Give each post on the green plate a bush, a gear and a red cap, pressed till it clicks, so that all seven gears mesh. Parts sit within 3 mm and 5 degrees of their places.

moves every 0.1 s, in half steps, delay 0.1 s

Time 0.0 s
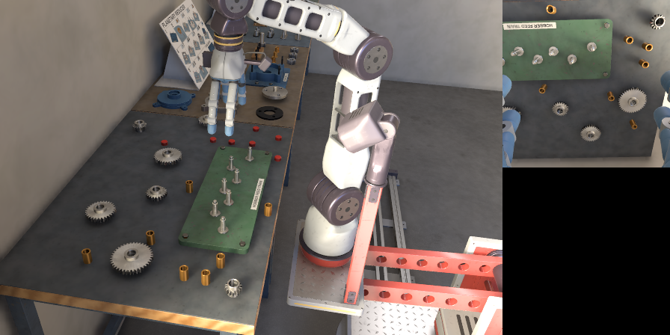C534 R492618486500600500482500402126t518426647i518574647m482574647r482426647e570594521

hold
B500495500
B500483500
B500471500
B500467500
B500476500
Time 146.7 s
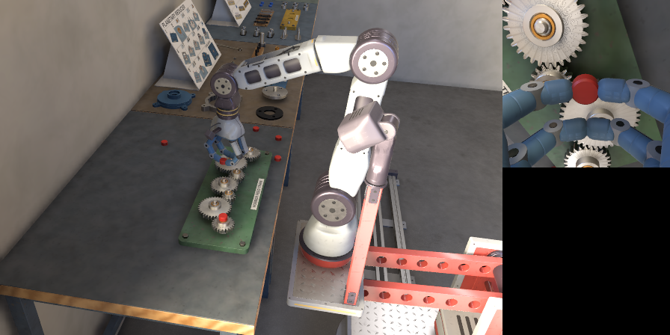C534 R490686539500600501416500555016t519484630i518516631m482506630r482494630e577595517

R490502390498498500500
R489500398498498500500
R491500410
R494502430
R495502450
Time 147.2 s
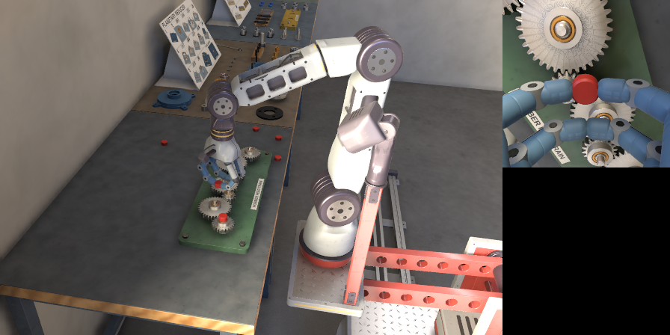C534 R487686511500600501416499554016t519484630i518516631m482506630r482494630e577595520

R496500474
hold
hold
hold
R495510491500498500500
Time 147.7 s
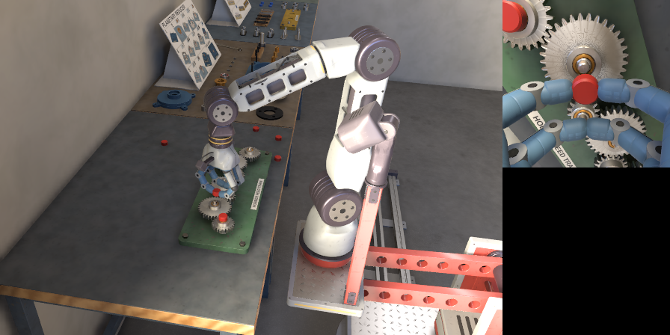C534 R487686505500600500416500554016t519484630i518516631m482506630r482494630e575595521

R491518483
R494518487
R497514496
R500512500
R500510500
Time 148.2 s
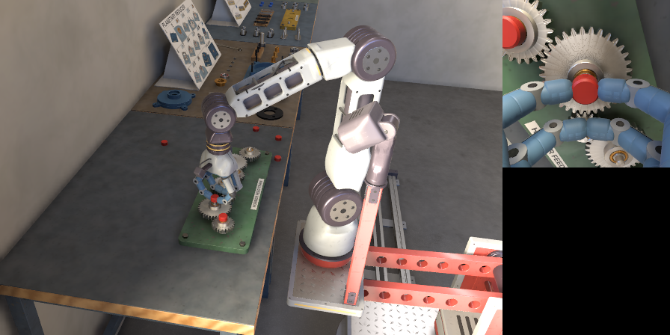C534 R485689502500600500415500553016t519484630i518516631m482506630r482494630e572594520

R500508500
R500506500
hold
hold
hold
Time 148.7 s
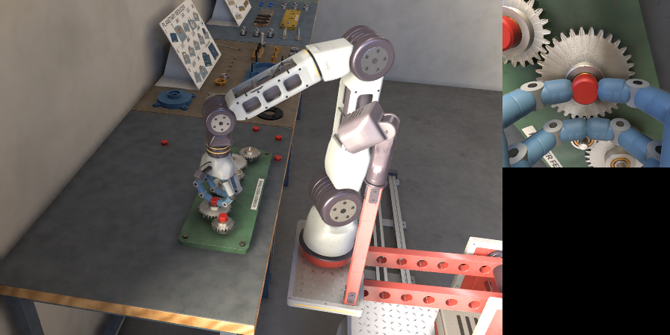C534 R485691502500600500415500553016t519484631i518516631m482506630r482494630e572594520

Rt500505497i500491496m500493496r500507496
Rt500500499i500499500m500499500r500501500
Rt500499500i500501500m500501500r500499500
hold
Rt500499500i500501500m500501500r500499500
Rm500501500r500499500
Rt500495500i500504500m500505500r500495500
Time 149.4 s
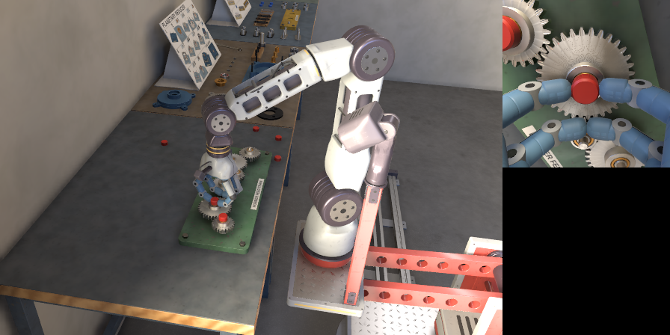C534 R485691502500600500415500553020t519482631i518518631m482507630r482493630e572594520

R500496502t500492501i500509499m500512500r500488500
R508480511500502500500t500491500i500511499m500516500r500484500
R518466524500508500500t500492499i500510499m500516500r500484500
R536474551500516500500t500496499i500505500
R552490577500524500500t500500499
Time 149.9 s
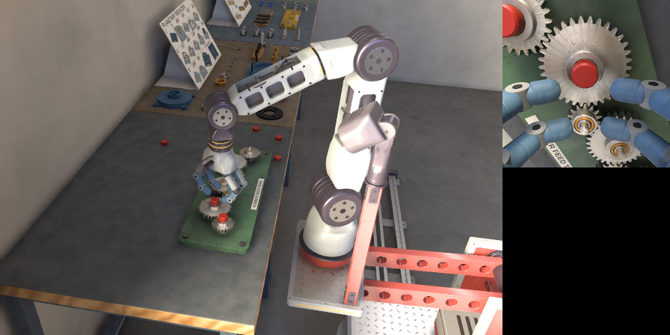C534 R487687505500600500416500555040t519472631i518528630m482522630r482478630e575595521

R562498590500528500500t500502500i500499500
R564500592502532498500i500498500
R564500594502534498500
R564500594502536500500
R564500594502538500500
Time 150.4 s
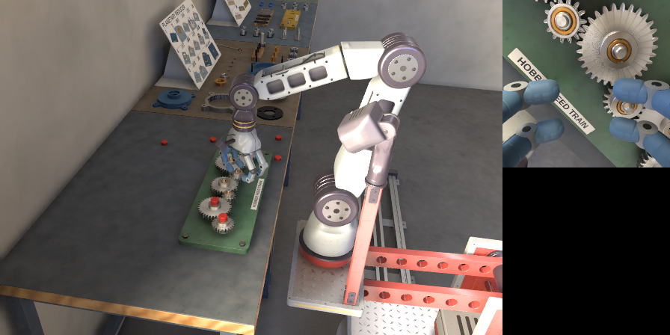C534 R503686528500600499434500575040t519472630i518528630m482528630r482472630e593598516

R564500594502538498500
R564502594502538498500
R564504594502538500500
R562510594502536500500
R562518592502532498500
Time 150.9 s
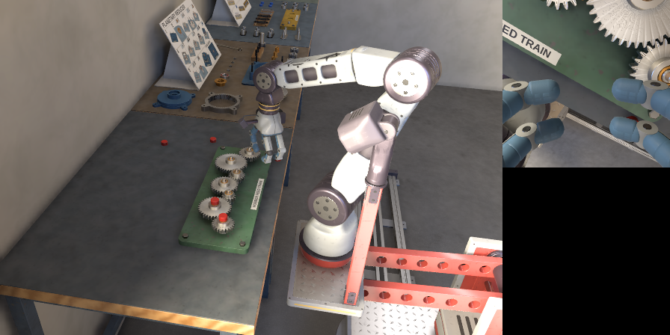C534 R520686553499600499464501593040t519472630i518528630m482528630r482472630e594600500

R557530583504528497500
R547540570504522497500
R531542546502516498500
R518536524502510498500
R508522511
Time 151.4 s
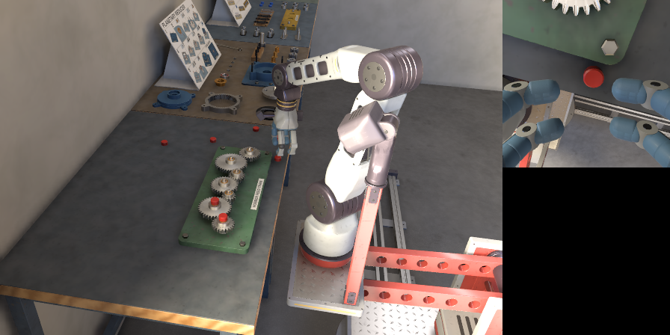C534 R534694573500600499487501599040t519472630i518528630m482528630r482472630e581597499

R501508504502502500500
hold
R500500500500500500500
hold
R500504500t500501500i500498500m500499500r500501500
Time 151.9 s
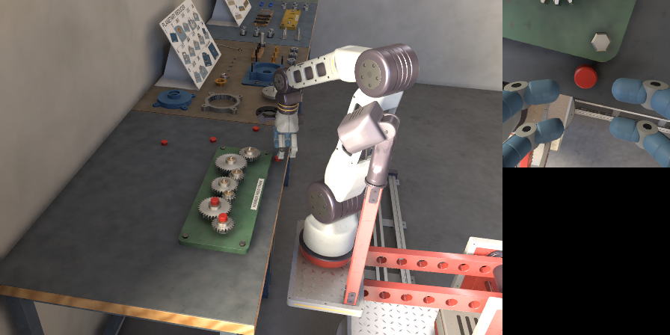C534 R534697574500600500490500599040t519472630i518528630m482528630r482472630e579597500

R500522500t500505500i500495500m500495500r500505500
R500540502
R500536500i500495500r500505500
R500522500t500502500i500495500m500496500r500505500
R500510500i500495500m500496500r500504500
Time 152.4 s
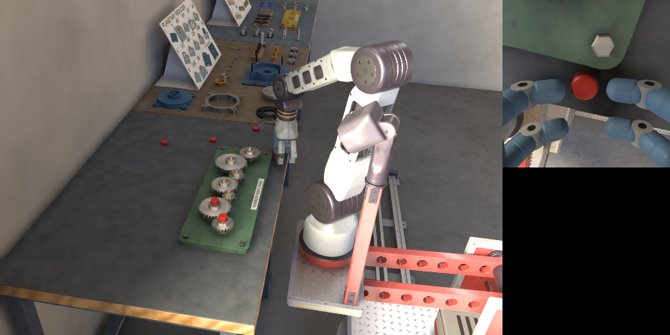C534 R534703574500600500490500599030t519477630i518523630m482523630r482477630e577596503

Rt500502500i500495500m500496500r500504500
Rt500503500i500495500m500496500r500504500
Rt500504500i500495500m500496500r500504500
Rt500504500i500495500m500496500r500504500
Rt500499500i500501500m500496500r500504500
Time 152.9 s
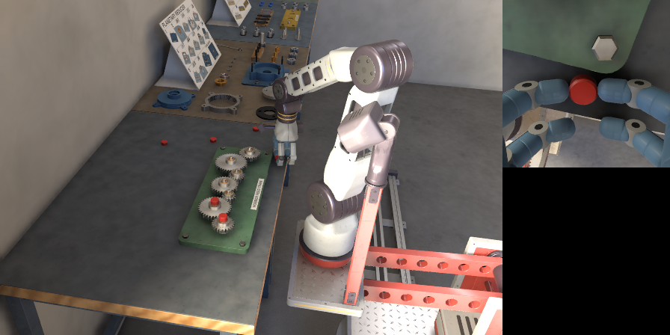C534 R534705574500600500490500599020t519480630i518516630m482518630r482483630e577596504

Ri500501500m500496501r500504501
Rm500496501r500504501
Rm500495500r500505500
Rm500495500r500505500
Rm500495500r500505500
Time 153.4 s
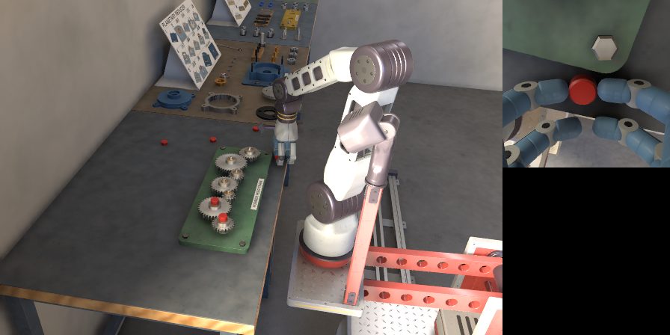C534 R534705574500600500490500599021t519479630i518517631m482512631r482489631e577596504

Rm500495500r500505500
Rt500503500m500497500r500502500
Rt500507498i500494497m500495496r500505496
R500496500500498500500t500511496i500488494m500490493r500510493
R497476494500496500500t500511495i500484492m500487491r500514491
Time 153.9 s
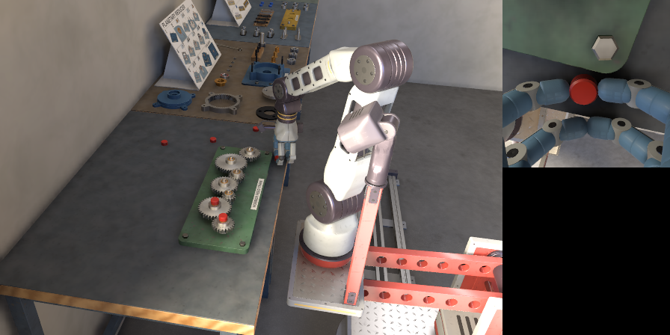C534 R534705574500600500490500599019t519481630i518517630m482507631r482494631e577596504

R492454487500496500500
R477440465500492500500t500510495i500484492m500487492
R461440443500486500500
R453450426500480500500
R447462417498478500500
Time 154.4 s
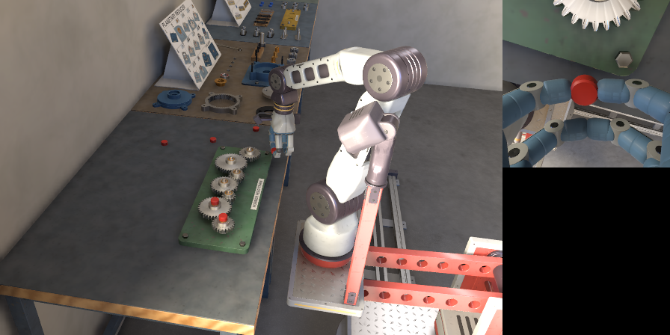C534 R530693567500600501483499598016t519483630i518515630m482506629r482495629e585598497

R445472411498478500500
R442482409498478500500
R442490409498476500500
R442496409498476500500
R442500407498478502500
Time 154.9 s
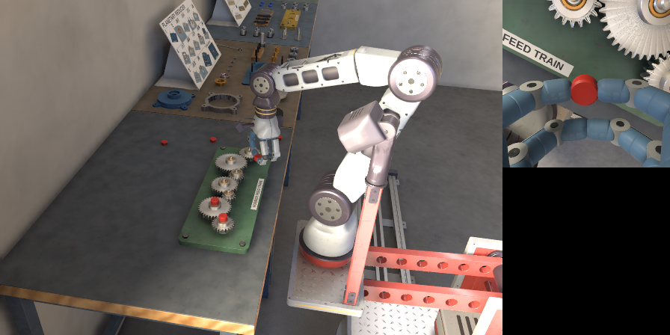C534 R515686543501600501462500593016t519483631i518515630m482506629r482495629e598600506

R442502409498480502500
R445502417498482500500
R453502426498486500500
R463502443498490500500
R474502461498494500500
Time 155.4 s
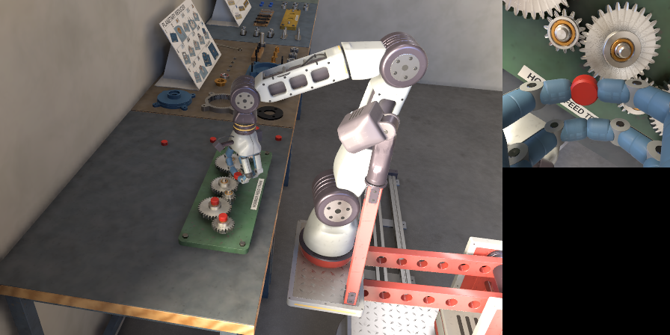C534 R501686520500600501447499585016t519483631i518515630m482506629r482495629e591597519

R487502480i500485493r500513492
hold
R500500500498500502500
hold
hold
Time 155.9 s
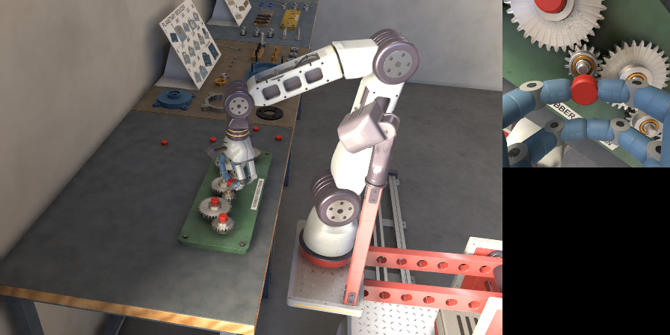C534 R497686515500600500444500583016t519483631i518515630m482506629r482495629e587596521

R493510493498500498500
R486520488497500496500
R489520492497500496500
R498514498
R500512500
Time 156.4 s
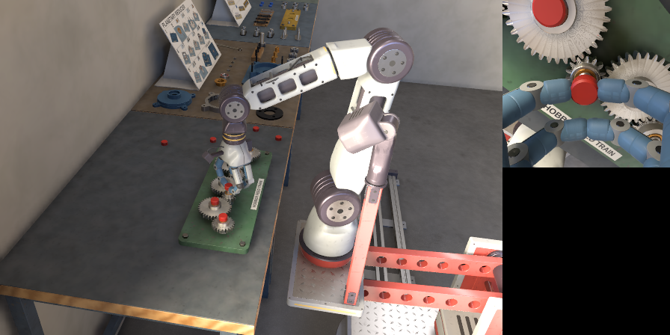C534 R495689513502600498444502583016t519483631i518515630m482506629r482495629e583596521

R500512500
R500508500
R500506500
hold
hold
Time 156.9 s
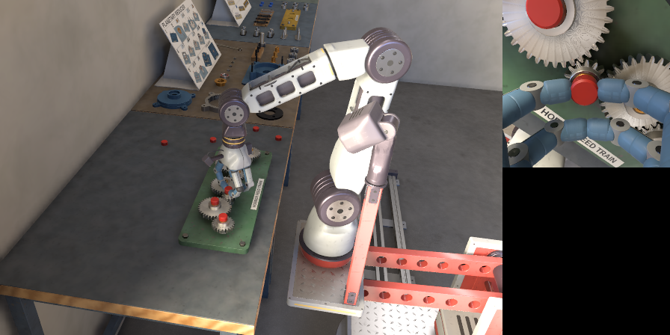C534 R495691513502600498444502583016t519483630i518515630m482506629r482495629e582595520

hold
Rt500505497i500492496m500493496r500507496
R500500500500498500500t500501500i500499500m500499500r500501500
Rt500499500i500501500m500501500r500499500
hold
Rt500499499m500501499r500499499
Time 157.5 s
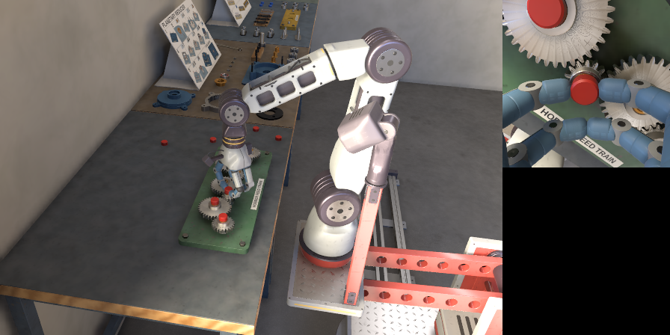C534 R495691513501600498444502583019t519482631i518517631m482507630r482494630e582595520

Ri500501500
R500500500t500495500i500504500m500504500r500496500
R500496500t500492501i500509500m500512501r500488501
R501476504502500502500t500490501i500511500m500516501r500483501
R498456512505498503500t500492500i500511500m500516501r500483501
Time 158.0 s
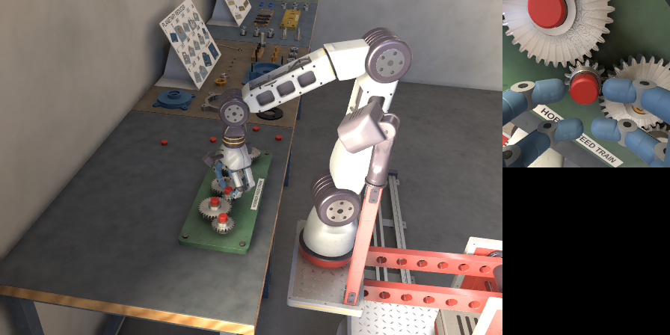C534 R495691513501600498444502583031t519475631i518522631m482514630r482487630e583595520

R492456542502490502500t500496499i500506500
R484468573500486500500t500500499i500501500r500494500
R481484594500482500500t500502500
R480494602500480500500i500498500m500501500
R479500604502478500500
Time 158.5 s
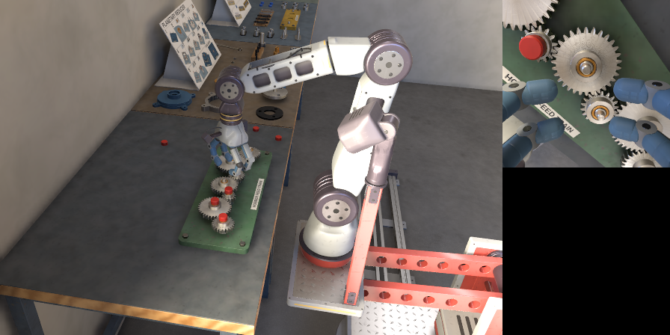C534 R492682530500600499434501575042t519471630i518529631m482527631r482473631e583596518

R479502604502476500500
R479500604502476502500
R479500604502476502500
R479502604502474500500
R479502604502474500500
